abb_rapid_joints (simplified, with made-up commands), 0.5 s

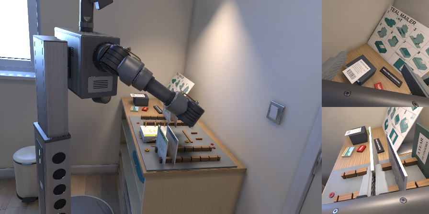R joints 53 39 -75 94 -17 4 -123, 598 -69 155, 39 85 -35, 91 -42 0, 4. L joints 26 -3 19 131 -31 -95 21, 585 342 320, 85 20 -49, 24 -97 2, 110. Torso joints 803. Base. Camera -417 -1123 652, 62 71 -33, 77 -62 12
T_ROB_R: MoveAbsJ [52.6,39.0,-75.2,93.8,-16.9,3.8,-122.8], v10, fine, tool0;
T_ROB_R: g_MoveTo 3.7;
T_ROB_L: MoveAbsJ [26.1,-3.0,18.9,131.2,-31.1,-95.4,21.4], v10, fine, tool0;
T_ROB_L: g_MoveTo 110.0;
Set_torso [802.9];
Set_base [0.0,0.0,0.0];

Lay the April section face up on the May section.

T_ROB_R: MoveAbsJ [44.8,44.7,-68.1,111.3,-8.0,-9.5,-109.1], v150, fine, tool0;
T_ROB_R: g_MoveTo 0.0;
T_ROB_L: MoveAbsJ [26.1,-3.1,19.0,131.2,-31.0,-95.4,21.2], v10, fine, tool0;
Set_base [0.1,0.0,0.0];
